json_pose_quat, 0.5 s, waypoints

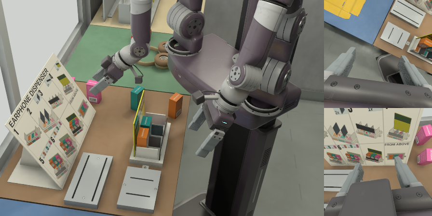R 358 -299 1054, 55 -41 -73, -60 -80 0, 72. L 327 205 1164, 38 -21 -90, -48 -88 0, 94. Base. Camera 950 807 1958, -49 -60 -63, -80 60 5
{"right": {"position": [0.358, -0.299, 1.054], "rotation": [0.117, 0.882, -0.292, 0.352], "gripper": 0.072}, "left": {"position": [0.327, 0.205, 1.164], "rotation": [0.057, 0.944, -0.242, 0.216], "gripper": 0.094}, "base": [0.000, 0.000, 0.000]}

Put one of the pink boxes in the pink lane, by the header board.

{"right": {"position": [0.345, -0.412, 1.047], "rotation": [0.012, 0.933, -0.021, 0.359]}, "left": {"position": [0.327, 0.204, 1.164]}}
